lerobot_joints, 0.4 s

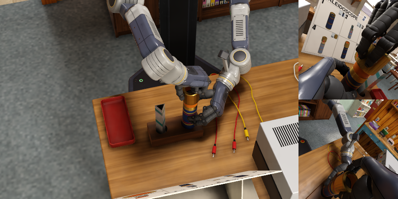R joints -6 68 -23 24 58 -98 -99, 579 -14 195, 0 0 -100, -45 89 0, 42, tips 15 17 124, 25 74 125, 6 75 125, -10 42 56, -22 42 51. L joints -14 15 9 62 77 -33 -12, 580 -13 97, 17 -91 -37, -98 -18 0, 36, tips 15 -21 124, 23 -71 125, 7 -72 125, -10 -43 56, -22 -42 51. Torso joints 648. Base. Camera 1470 -126 1311, -62 -1 -79, 4 100 -4
{"right_j1.pos": -5.6, "right_j2.pos": 68.5, "right_j3.pos": -23.1, "right_j4.pos": 24.2, "right_j5.pos": 57.7, "right_j6.pos": -97.8, "right_j7.pos": -99.4, "right_grip.pos": 44, "right_thumb_x.pos": 15.4, "right_thumb_y.pos": 17.5, "right_thumb_z.pos": 124.5, "right_index_x.pos": 24.6, "right_index_y.pos": 74.5, "right_index_z.pos": 125.4, "right_middle_x.pos": 5.8, "right_middle_y.pos": 75.1, "right_middle_z.pos": 125.2, "right_ring_x.pos": -10.4, "right_ring_y.pos": 42.2, "right_ring_z.pos": 56.1, "right_little_x.pos": -21.9, "right_little_y.pos": 41.5, "right_little_z.pos": 51.3, "left_j1.pos": -14.3, "left_j2.pos": 14.9, "left_j3.pos": 8.7, "left_j4.pos": 61.7, "left_j5.pos": 76.8, "left_j6.pos": -33.0, "left_j7.pos": -12.1, "left_grip.pos": 37, "left_thumb_x.pos": 15.2, "left_thumb_y.pos": -20.7, "left_thumb_z.pos": 124.3, "left_index_x.pos": 23.5, "left_index_y.pos": -70.6, "left_index_z.pos": 125.5, "left_middle_x.pos": 7.3, "left_middle_y.pos": -72.1, "left_middle_z.pos": 125.1, "left_ring_x.pos": -10.4, "left_ring_y.pos": -43.1, "left_ring_z.pos": 55.6, "left_little_x.pos": -21.9, "left_little_y.pos": -41.6, "left_little_z.pos": 50.7, "t1.pos": 648.0, "forward.pos": 0.0, "left.pos": 0.0, "turn_left.pos": 0.0}

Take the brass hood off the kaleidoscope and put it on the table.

{"right_j1.pos": -3.2, "right_j2.pos": 65.1, "right_j3.pos": -21.7, "right_j4.pos": 37.7, "right_j5.pos": 57.5, "right_j6.pos": -101.6, "right_j7.pos": -88.4, "right_grip.pos": 29, "right_thumb_x.pos": 17.8, "right_thumb_y.pos": 52.6, "right_thumb_z.pos": 113.5, "right_index_x.pos": 22.1, "right_index_y.pos": 56.2, "right_index_z.pos": 121.3, "right_middle_x.pos": 6.1, "right_middle_y.pos": 56.7, "right_middle_z.pos": 119.2, "right_ring_x.pos": -10.6, "right_ring_y.pos": 42.5, "right_ring_z.pos": 55.7, "right_little_x.pos": -21.1, "right_little_y.pos": 40.6, "right_little_z.pos": 52.1, "left_j1.pos": -14.3, "left_j2.pos": 14.9, "left_j3.pos": 8.7, "left_j4.pos": 61.7, "left_j5.pos": 76.7, "left_j6.pos": -33.0, "left_j7.pos": -12.0, "left_grip.pos": 22, "left_thumb_x.pos": 18.5, "left_thumb_y.pos": -55.8, "left_thumb_z.pos": 112.2, "left_index_x.pos": 22.1, "left_index_y.pos": -52.4, "left_index_z.pos": 120.4, "left_middle_x.pos": 5.2, "left_middle_y.pos": -53.7, "left_middle_z.pos": 118.3, "left_ring_x.pos": -10.2, "left_ring_y.pos": -42.6, "left_ring_z.pos": 55.7, "left_little_x.pos": -21.5, "left_little_y.pos": -41.6, "left_little_z.pos": 50.7, "t1.pos": 648.0, "forward.pos": 0.0, "left.pos": 0.0, "turn_left.pos": 0.0}
